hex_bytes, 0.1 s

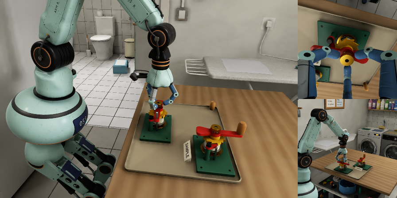R 42 379 650, -1 100 2, 42 -1 91, 36, tips 0 -26 133, 22 13 132, -22 13 133. Base. Camera 479, 1 48 88, 100 -2 0

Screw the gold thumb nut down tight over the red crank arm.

8008008008067FE544BF4800800800800800800800800800800800800
